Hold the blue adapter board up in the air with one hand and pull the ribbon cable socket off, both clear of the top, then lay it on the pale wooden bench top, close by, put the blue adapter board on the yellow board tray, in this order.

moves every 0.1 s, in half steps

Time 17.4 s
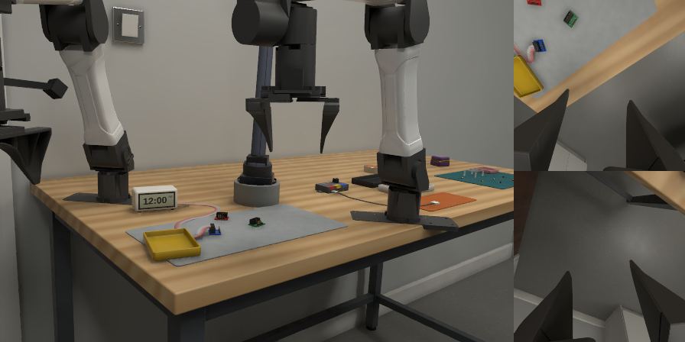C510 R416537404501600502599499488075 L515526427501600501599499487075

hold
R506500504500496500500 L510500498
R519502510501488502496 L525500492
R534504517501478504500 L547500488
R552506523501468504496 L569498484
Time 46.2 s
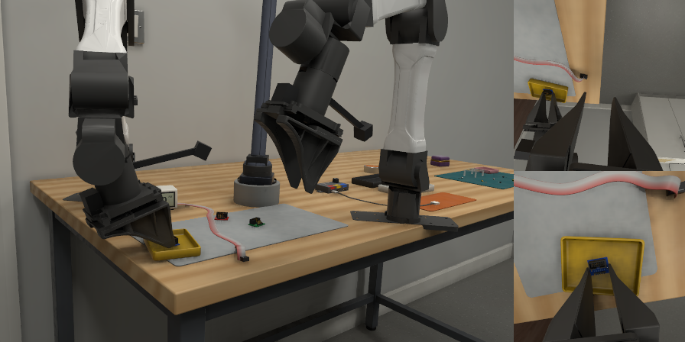C510 R468561417524595520564500423024 L516537410464591480551501414034

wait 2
R500510500
R500506500
R503496503
R501478504
R502454506
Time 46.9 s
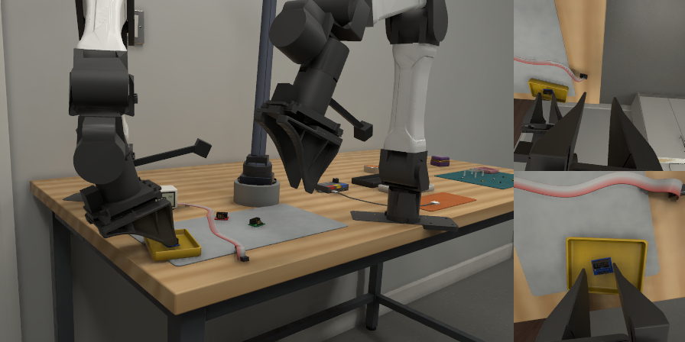C510 R468559418524595522564502423035 L516537410464591480551501414034

R503432507
R504420511
R503420514
R503434512
R501454508
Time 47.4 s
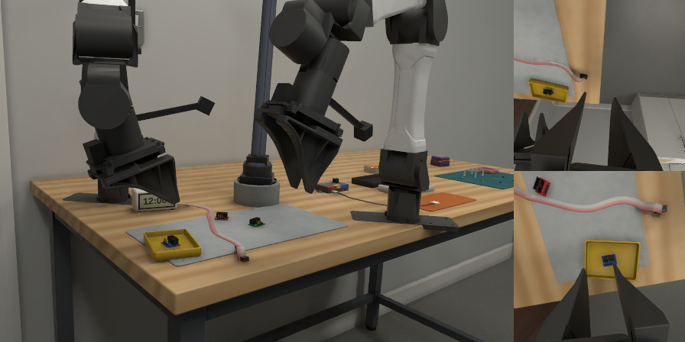C510 R469545421524595521564501423035 L516537410464591480551501414034

R500474504
hold
hold
hold
hold
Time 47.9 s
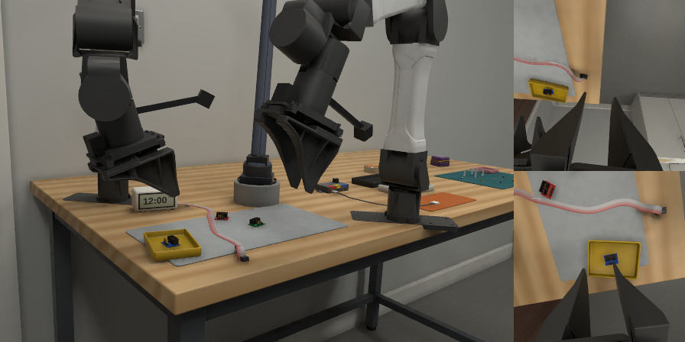C510 R468542421524595522564502423035 L516537410464591480551501414034

R502492499
hold
hold
hold
hold
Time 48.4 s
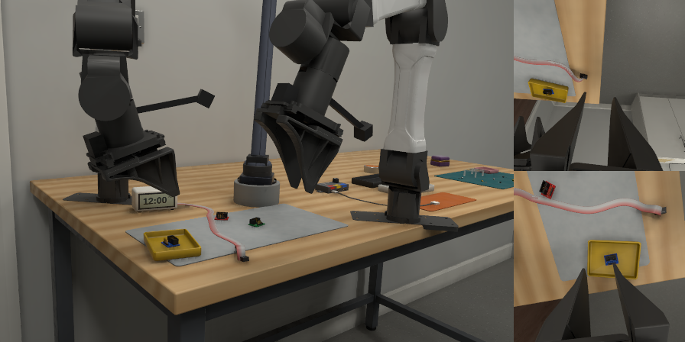C510 R468542421524595522564502423035 L516537410464591480551501414034

done
